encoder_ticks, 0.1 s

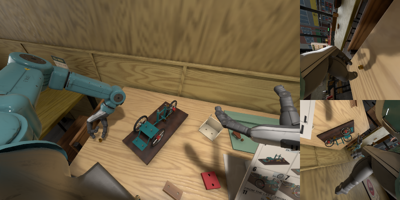R joints 96 53 -82 136 67 -31 -91, 448 -18 369, 80 60 -3, -50 64 -59, 96, tips 15 -16 121, 21 110 122, 4 110 123. L joints 85 70 -116 102 93 -100 149, 241 424 45, -45 -36 -82, 62 -78 0, 16, tips 15 -25 124, 15 -69 125, 6 -43 75. Torso joints 285. Base. Head 36 45. Camera 143 48 583, 57 42 -70, 59 -81 0
3144,2653,1116,3592,2815,1698,1014,96,15,-16,121,21,110,122,4,110,123,3016,2849,731,3206,3108,908,3746,16,15,-25,124,15,-69,125,6,-43,75,285,0,0,2048,2458,2558

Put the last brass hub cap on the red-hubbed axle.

3144,2653,1116,3592,2815,1698,1014,95,15,-16,121,21,110,122,4,110,123,2988,2824,728,3174,3103,937,3739,16,15,-25,124,15,-69,125,6,-43,75,285,0,0,2048,2458,2558
